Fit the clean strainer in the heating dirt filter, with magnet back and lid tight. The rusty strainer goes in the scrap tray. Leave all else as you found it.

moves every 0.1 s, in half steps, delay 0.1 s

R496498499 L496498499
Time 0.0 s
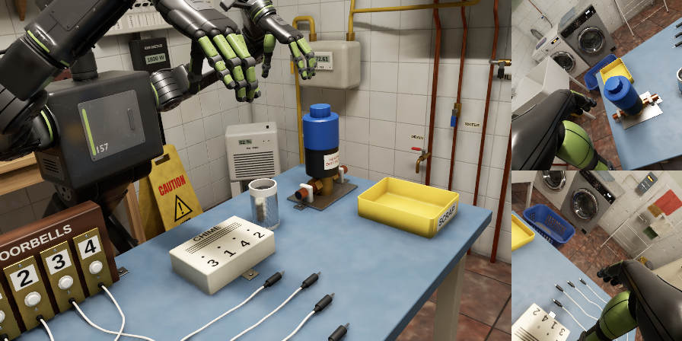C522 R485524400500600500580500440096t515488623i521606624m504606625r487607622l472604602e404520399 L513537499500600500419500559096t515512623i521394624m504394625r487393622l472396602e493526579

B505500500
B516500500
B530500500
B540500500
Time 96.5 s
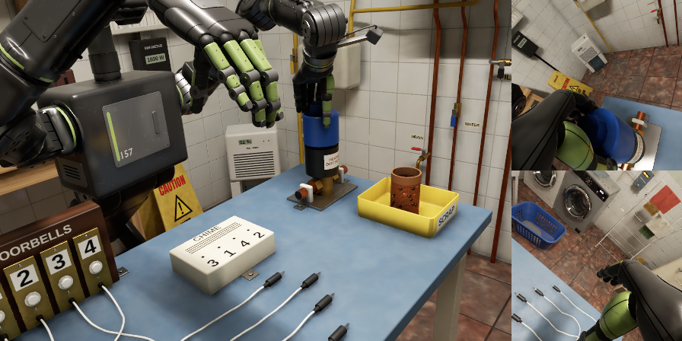C522 R491524367500600500580500440096t515488623i521606624m504606625r487607622l472604602e411523375 L531557471500600500511500401074t515498624i521409625m504409625r487414622l473413610e502498511

L498496504500542500500i499519500m500512499r500501500l500501500
L498498504500570500500
L498498504500592500500e492480545
L498498502500606500500l499497499
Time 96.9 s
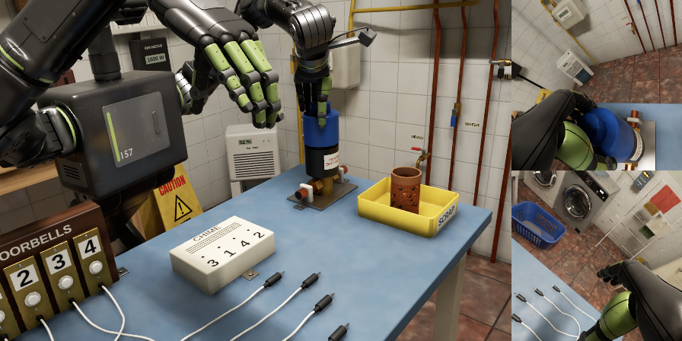C522 R491524367500600500580500440096t515488623i521606624m504606625r487607622l472604602e411523375 L531557470500600500482500402072t516496624i521409626m504409625r487414622l473415610e502496515

L498498502500612500500e500488577
L498498504500612500500
L498498504500610500500
L498498504500610502500e529546606
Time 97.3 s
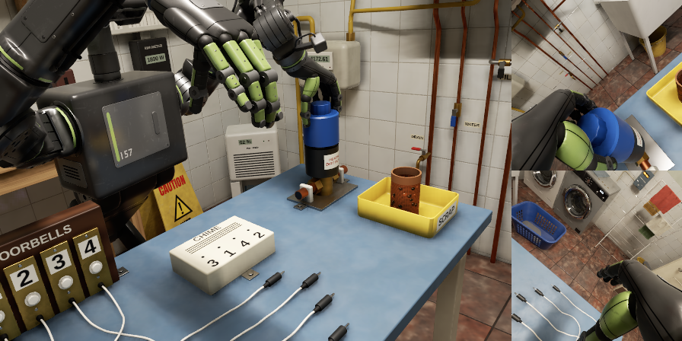C522 R491524367500600500580500440096t515488623i521606624m504606625r487607622l472604602e411523375 L530557470500600500416500446072t516497625i521409626m504409625r487414622l473416611e502493531

L498496504500612502500
L498496504500612500500t499468496
L497496506498610500500
L497496506500606502500e510568582
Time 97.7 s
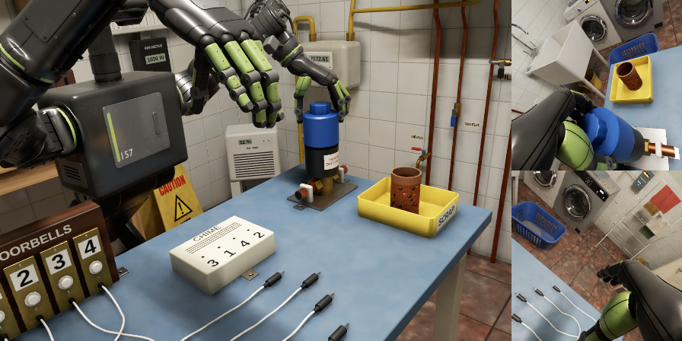C522 R491524367500600500580500440096t515488623i521606624m504606625r487607622l472604602e412523375 L530557470500600501404500526072t516496625i521409626m504409625r487414622l473416611e507505553

L497496506500602502500
L498496504500598502500
L498496504500596502500t498469496m501513499r500505500e518558516
L498496504500594502500e527562495
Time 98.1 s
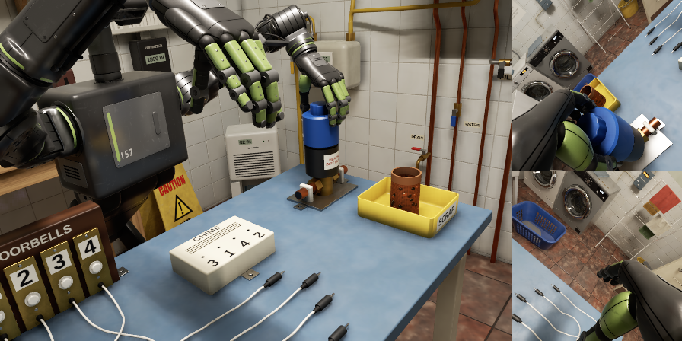C522 R491524367500600500580500440096t515488623i521606624m504606625r487607622l472604602e411523375 L530557471501600500441500581072t516495625i521408626m504408625r487414622l473416611e510519566

L497496506499600504500e536564472
L497496506499606504500
L497496506500596502500
L498496504500578502500
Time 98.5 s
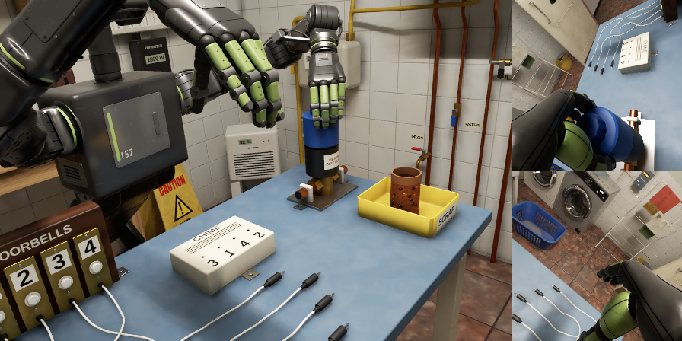C522 R491524367500600500580500440096t515488623i521606624m504606625r487607622l472604602e411523375 L530558471501600500510500599072t515495624i521408626m504408625r487415622l473416611e516531562

L496494503502548502500
L496494503502520500500
hold
hold
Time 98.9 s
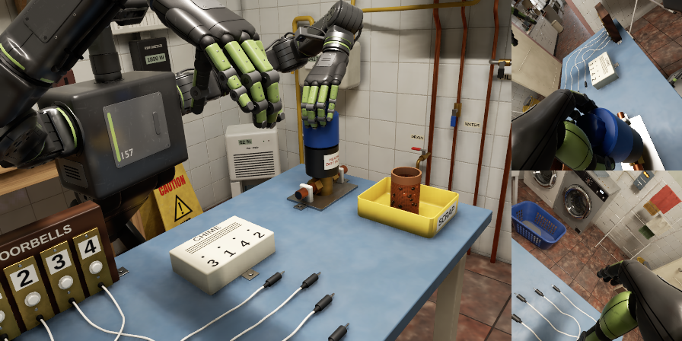C522 R491524367500600500580500440096t515488623i521606624m504606625r487607622l472604602e411523375 L530558471500600500556500583072t513495624i521409626m504408625r487415622l473416611e519532554

Lt501481499i500512500m501508499r501503500l500498499
Lt500497500i500502500m500501500r500501500l500499500
Lt500502500i500498500m500498500r500498500l500498500
Lt500503500i500496500m500496500r500496500l499495499
Lt501509500i500493500m500493500r500489500l499491497
Lt502513499i500491500m500487500r501483500l499485494
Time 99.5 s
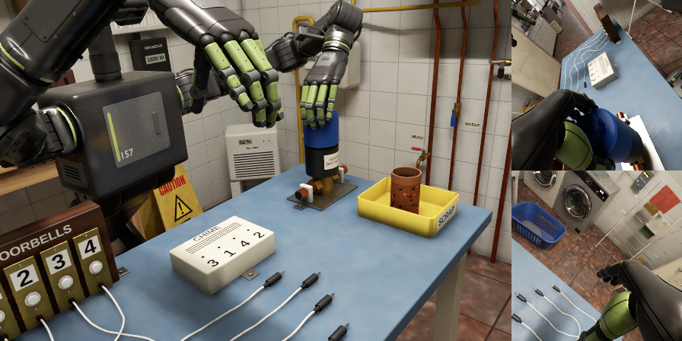C522 R491524367500600500580500440096t515488623i521606624m504606625r487607622l472604602e411523375 L530557472501600500556500583076t512498624i521406625m504406625r487413622l473415611e519532554

Li500495500m500492500r501488499
Li500496499r501492499l500491496
Lt501501500r500497500
Ll500497499
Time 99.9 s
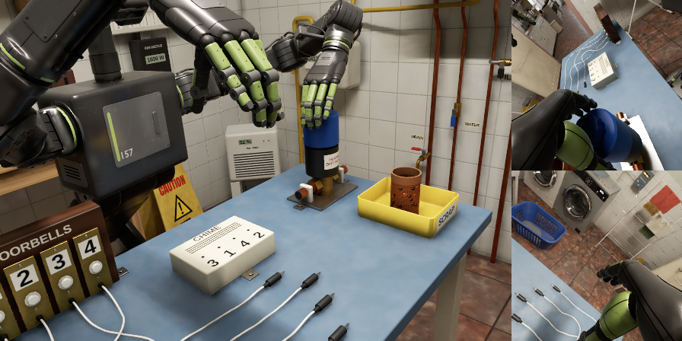C522 R491524367500600500580500440096t515488623i521606624m504606625r487607622l472604602e412523375 L530557472500600500556500583096t514511623i521397625m504395625r488396621l472400604e519532554

hold
hold
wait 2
L498498502500488500500
L498498502500460500500
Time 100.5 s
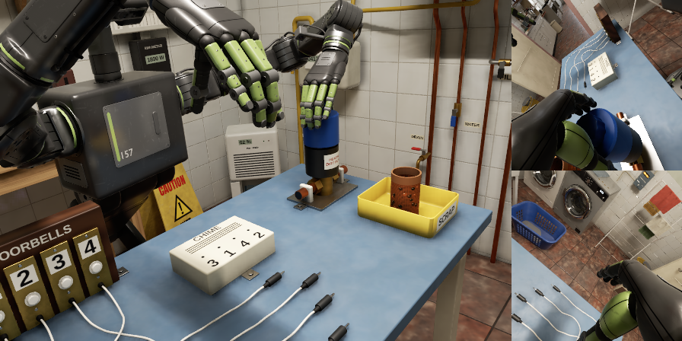C522 R491524367500600500580500440096t515488623i521606624m504606625r487607622l472604602e411523375 L530557472500600500556500583096t515511623i521395624m504395625r487394622l472399604e519532554

L498498502500432500500
L496496501500412500500
L496498499500404498500
L496498498500402498500e480476528
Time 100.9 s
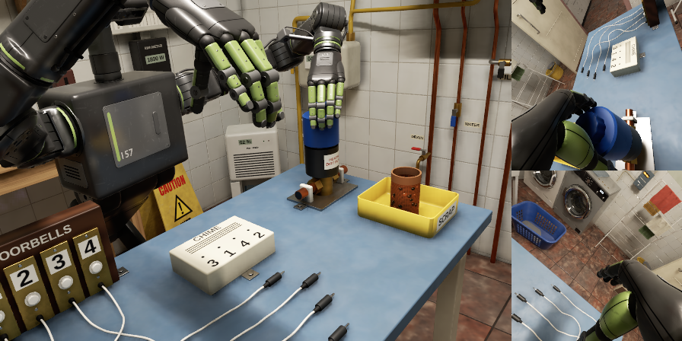C522 R491524367500600500580500440096t515488623i521606624m504606625r487607622l472604602e411523375 L530557472500600501522499597096t515511623i521395624m504395625r487394622l472399604e516532563

L497498496500402500500
L497496496500402500500
L497498496500400500500
L499496496498396500500
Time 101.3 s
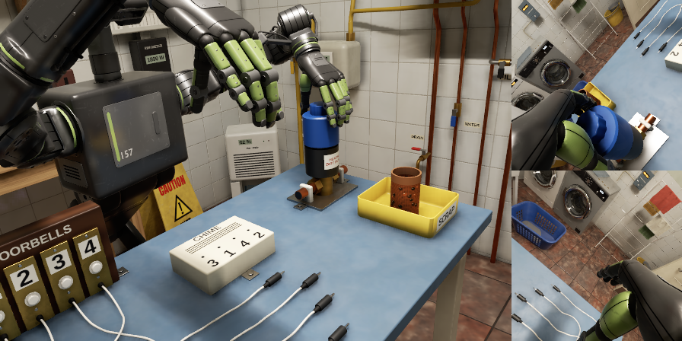C522 R491524367500600500580500440096t515488623i521606624m504606625r487607622l472604602e412523375 L529557471500600501444499583096t515511623i521395624m504395625r487394622l472399604e513526565

L499498496500392498500e505442428
L499498496500390498500
L501498496500388500500e496440401
L501498496502388500500e477424396
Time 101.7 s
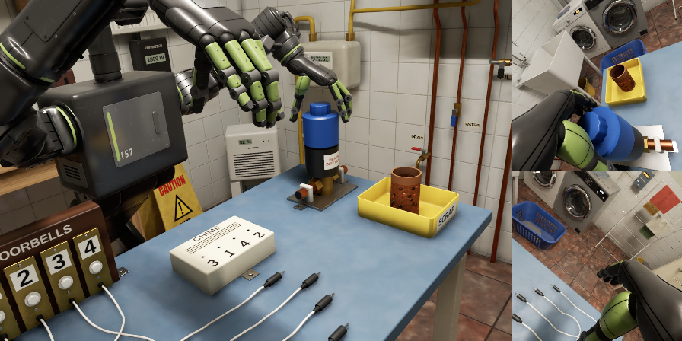C522 R491524367500600500580500440096t515488623i521606624m504606625r487607622l472604602e412523375 L530557471500600500402500518096t515511623i521395624m504395625r487394622l472399604e514515551

L500498498502388500500e459418396
L500496500500388500500e460440402
L500496502500390500500e465460407
L502498502502390500500e477482414
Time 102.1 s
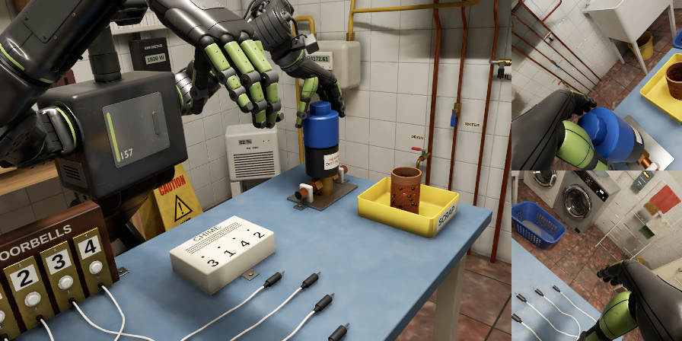C522 R491524367500600500580500440096t515488623i521606624m504606625r487607622l472604602e412523375 L530557470500600499421500438096t515511623i521395624m504395625r487394622l472399604e507500530

L502498502502390498500e484498423
L499500504500400500500e487504442
L499498506500416500500e491504461
L499496506500446500500
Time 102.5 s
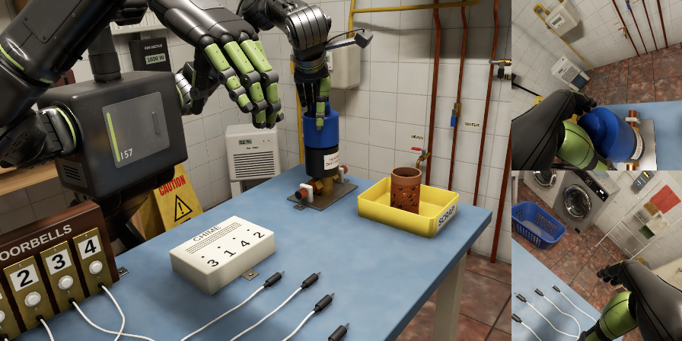C522 R491524367500600500580500440096t515488623i521606624m504606625r487607622l472604602e411523375 L531557470500600500490500400096t515511623i521395624m504395625r487394622l472399604e503498514

L499498504500478500500
hold
hold
Li500501501m500501500r500501500l500501500
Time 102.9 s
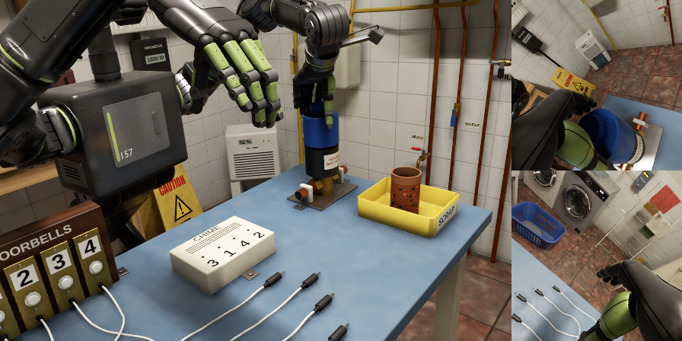C522 R491524367500600500580500440096t515488623i521606624m504606625r487607622l472604602e411523375 L531557471500600500515500401096t515511623i521395624m504395625r487394622l472399604e503498511

Lt500489501i500515501m500512500r500512500l500510505
Ll500511505
Lt500487500m500512500r500511500l500512503
Lt500490500i500499500m500512500r500511500l500505501
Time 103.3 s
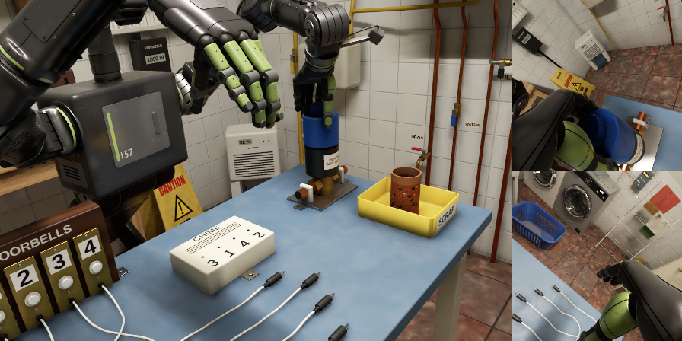C522 R491524367500600500580500440096t515488623i521606624m504606625r487607622l472604602e411523375 L531557471500600500515500401078t515501625i521409626m504406625r487405622l473410609e503499511

Lt500501500i500496500m500512500r500511500l500504500
Lt500493501i500505500m501500500r500504500l500497500
Lt500479500i500512500m501503499
Lt501466498i500518500m501505499
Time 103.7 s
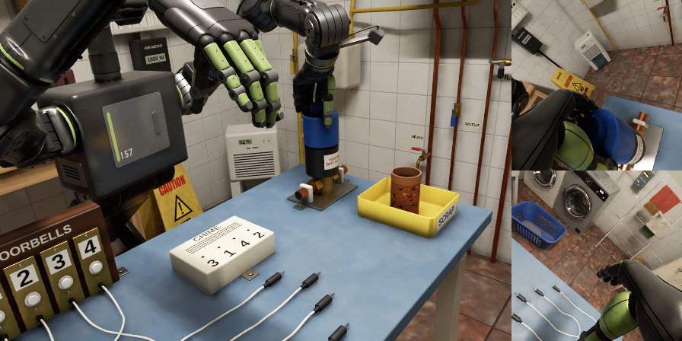C522 R491524367500600500580500440096t515488623i521606624m504606625r487607622l472604602e411523375 L531557471500600500515500401074t515499625i521410626m504410626r487415622l473412610e503499511

L498498502500516500500t501467497m500508499e492492501
L498498502500544500500i499517499m500509499l500501500
L498498504500574500500m500510499r500501500
L498498504498596500500
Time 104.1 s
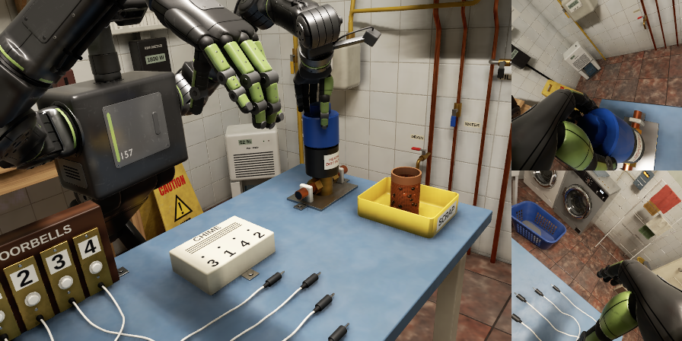C522 R491524367500600500580500440096t515488623i521606624m504606625r487607622l472604602e411523375 L531557470500600500492500400072t516496625i521409625m504409625r487414622l473413610e501497512

L498498502500606500500e494480562
L498498502500610500500
L498498502500612500500e505496585
L498498504500612500500
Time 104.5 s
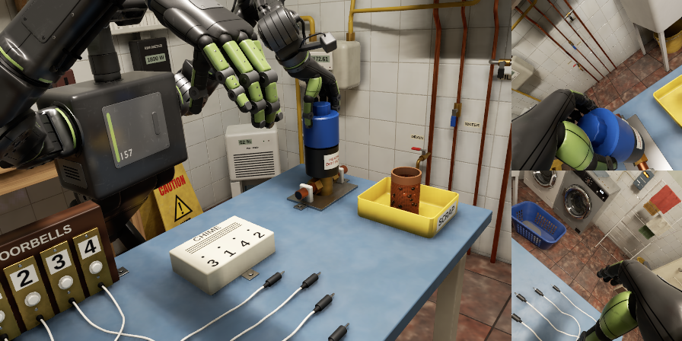C522 R491524367500600500580500440096t515488623i521606624m504606625r487607622l472604602e411523375 L531557470500600500423500436072t516496625i521409625m504409625r487414622l473413609e501493525

L498498504500610500500e531544607
L498498504500610500500
L498498504498612502500
L497498506498612502500e515570601
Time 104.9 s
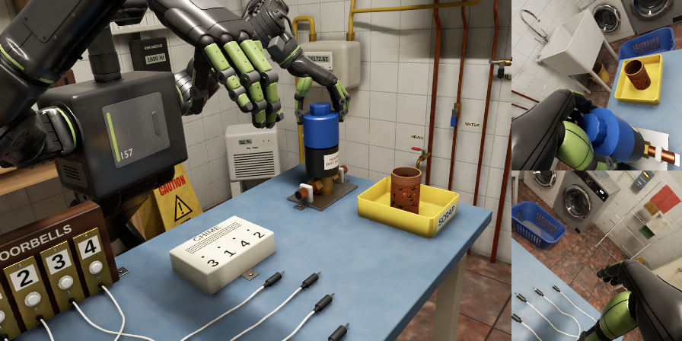C522 R491524367500600500580500440096t515488623i521606624m504606625r487607622l472604602e412523375 L530557470500600501401500513072t517496625i521409625m504409625r487414622l473413609e506501547

L497496506500608500500
L497496506500602500500t498470497i499519500
L498496504498598502500r500504499
L496496503498594502500e518562518
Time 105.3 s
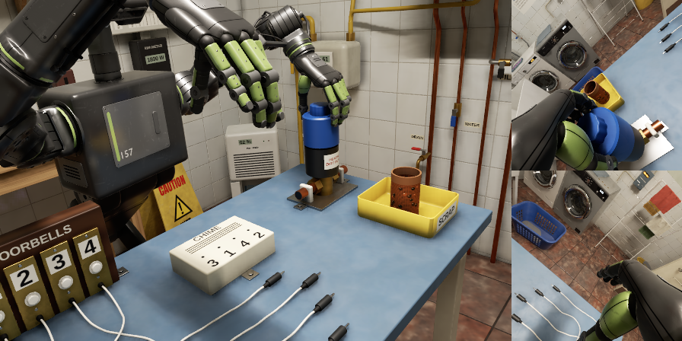C522 R491524367500600500580500440096t515488623i521606624m504606625r487607622l472604602e411523375 L530558470501600501440500580072t517495625i521408625m504408625r487414622l473413609e509515564

L498496504500594502500e527564497
L497496506500598502500e533564476
L497496506500602502500
L497496506500594502500
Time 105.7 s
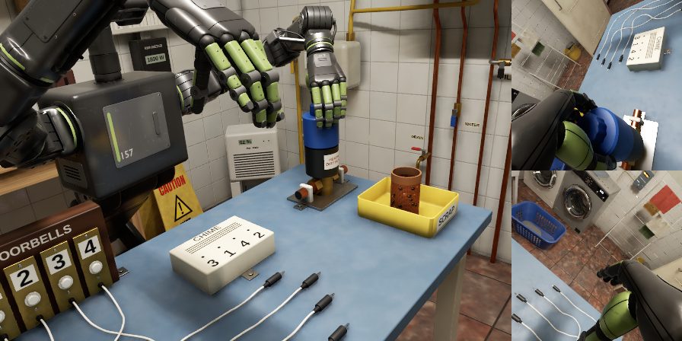C522 R491524367500600500580500440096t515488623i521606624m504606625r487607622l472604602e411523375 L530558471501600500497500600072t515495625i521408625m503408625r487415621l473413609e514529565

L496496503500578502500
L496496503500548502500
hold
hold
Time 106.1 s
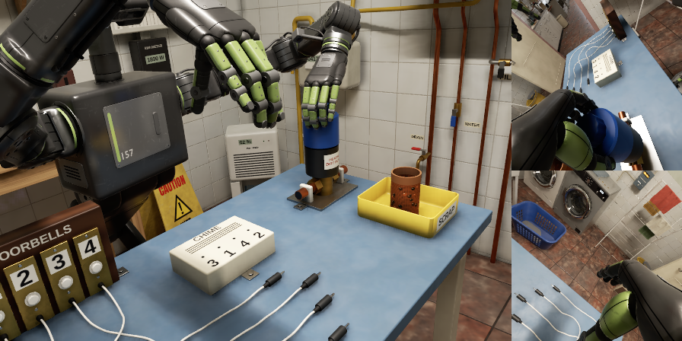C522 R491524367500600500580500440096t515488623i521606624m504606625r487607622l472604602e411523375 L530558471500600500552500586072t514495625i521409625m503408625r487414621l473413609e519532556

Lt502475498i500516500m501510500
Lt501489500i500507500m500504500r500501500
Lt500501500i500499500m500499500r500499500l500499500
Lt500503500i500497500m500497500r500497500
L496494501500500500500t500504500i500496500m500496500r500495500l500496499
Lt502512499i500491500m501487500r501483500l501490496
